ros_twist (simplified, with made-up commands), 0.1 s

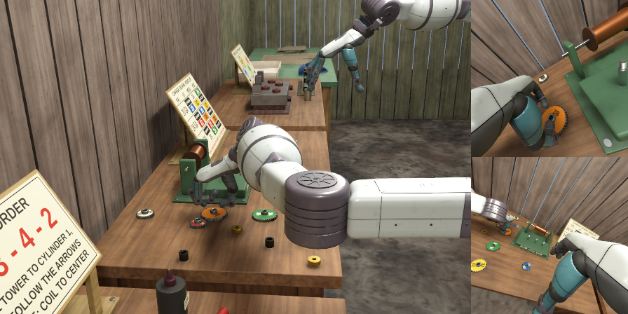R 618 -315 1170, 0 0 -100, 100 0 0, 119, tips 21 -14 152, 30 130 154, 6 130 155. L 909 -15 877, 6 1 -100, -96 -29 -5, 18, tips 24 -32 134, 25 -85 135, 8 -54 93. Camera 426 1154 1483, 31 -89 -34, -95 -32 -4

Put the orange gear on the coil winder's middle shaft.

right_twist: {linear: {x: 0.000, y: 0.000, z: 0.000}, angular: {x: 0.00, y: 0.00, z: 0.00}}
right_gripper: {position: 0.119}
right_thumb: {thumb_x: 0.000, thumb_y: 0.000, thumb_z: 0.000}
right_index: {index_x: 0.000, index_y: 0.000, index_z: 0.000}
right_middle: {middle_x: 0.000, middle_y: 0.000, middle_z: 0.000}
left_twist: {linear: {x: 0.000, y: 0.000, z: 0.000}, angular: {x: 0.00, y: 0.00, z: 0.00}}
left_gripper: {position: 0.018}
left_thumb: {thumb_x: 0.000, thumb_y: 0.000, thumb_z: 0.000}
left_index: {index_x: 0.000, index_y: 0.000, index_z: 0.000}
left_middle: {middle_x: 0.000, middle_y: 0.000, middle_z: 0.000}
